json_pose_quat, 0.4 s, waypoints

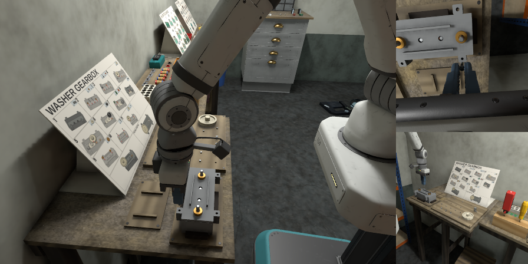R 527 233 98, 0 -1 -100, -8 100 -1, 8. Base. Camera 429 581 517, 13 -81 -57, -99 -17 1
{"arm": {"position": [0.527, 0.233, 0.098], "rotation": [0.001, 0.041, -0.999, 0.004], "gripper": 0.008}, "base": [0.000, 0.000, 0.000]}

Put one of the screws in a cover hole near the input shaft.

{"arm": {"position": [0.527, 0.233, 0.086], "rotation": [0.000, 0.041, -0.999, 0.002], "gripper": 0.005}, "base": [0.001, 0.000, 0.000]}
